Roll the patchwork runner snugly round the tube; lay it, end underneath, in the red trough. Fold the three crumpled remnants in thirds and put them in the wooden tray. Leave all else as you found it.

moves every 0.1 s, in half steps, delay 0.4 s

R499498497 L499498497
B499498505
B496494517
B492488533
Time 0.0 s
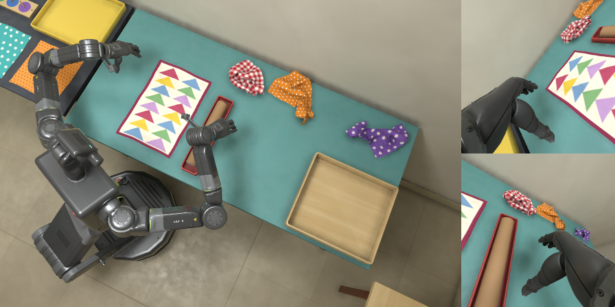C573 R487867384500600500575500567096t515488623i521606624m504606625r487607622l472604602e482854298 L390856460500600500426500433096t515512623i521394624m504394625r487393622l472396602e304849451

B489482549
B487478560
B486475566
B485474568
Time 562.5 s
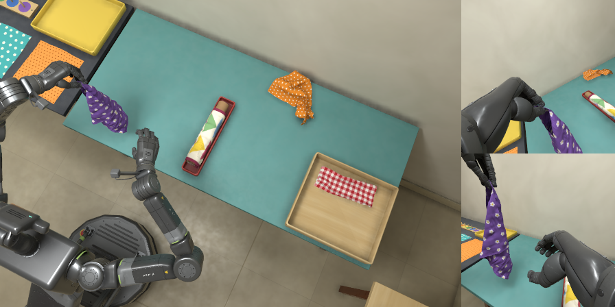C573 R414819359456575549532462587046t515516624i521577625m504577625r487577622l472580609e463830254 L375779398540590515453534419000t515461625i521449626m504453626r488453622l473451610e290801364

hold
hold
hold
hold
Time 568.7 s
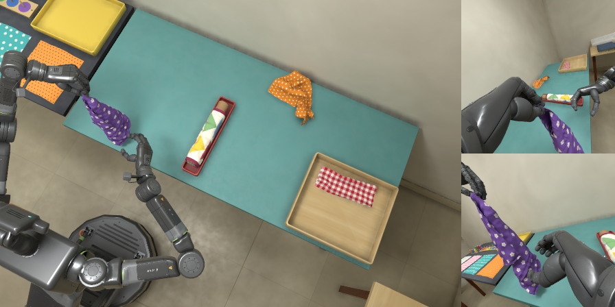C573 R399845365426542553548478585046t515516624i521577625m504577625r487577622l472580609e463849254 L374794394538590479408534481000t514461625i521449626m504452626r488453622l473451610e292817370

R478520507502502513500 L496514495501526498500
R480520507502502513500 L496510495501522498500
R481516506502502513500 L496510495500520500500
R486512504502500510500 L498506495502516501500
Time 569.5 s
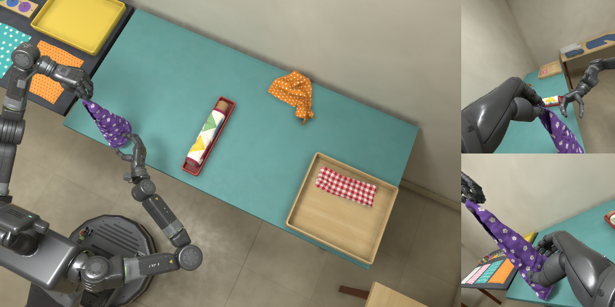C573 R391853368421526555554485583046t515516624i521577625m504577625r487577622l472580609e458865259 L373800393530590468407535511000t514460625i521449626m504452626r488453622l473451610e300816369

hold
hold
hold
L498498499
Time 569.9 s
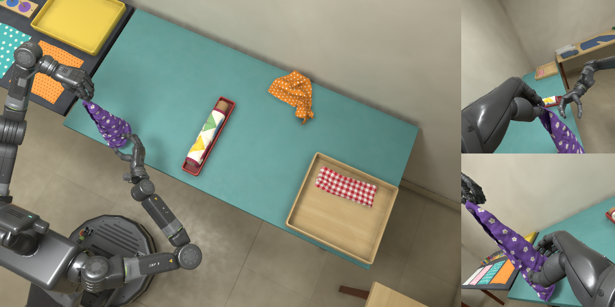C573 R390854369420524555554486583046t515516624i521577625m504577625r487577622l472580609e457868259 L373801393528590467407534515000t514460625i521449626m504452626r488453622l473451610e302815368

hold
hold
hold
hold
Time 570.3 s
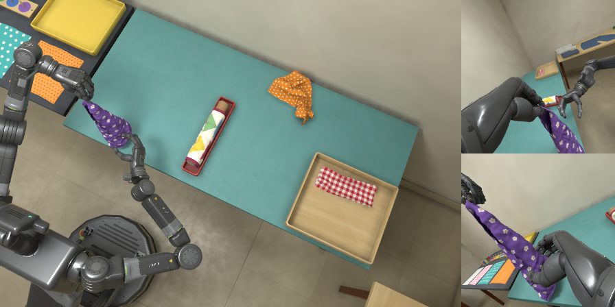C573 R390854369420524555554486583046t515516624i521577625m504577625r487577622l472580609e458867259 L373801392528590468407534515000t514460625i521449626m504452626r488453622l473451610e302815368

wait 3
R489498503498504499500
R480498507497506496500
R470496513496510495500
R464496517494514494500
R459494517494516494500
R459494517494516494500
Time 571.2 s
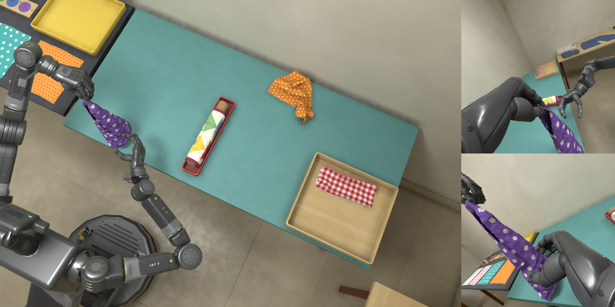C573 R390854369421524556554486583046t515516624i521577625m504577625r487577622l472580609e457867260 L373801393528590468407534515000t514460625i521449626m504452626r488453622l473451610e302815368

R464494512494514494500
R468496508493512496500
R473496504495510497500e483498541
R476496503495508497500
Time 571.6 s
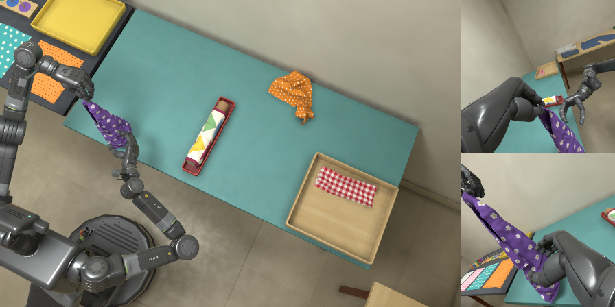C573 R384854372427529561561487578046t515516624i521577625m504577625r487578622l472580609e453871269 L373801393528590468407534515000t514460625i521449626m504452626r488453622l473451610e302815368

R478496504496508495500
R478496504496508495500
R478498504
R480498503498502499500
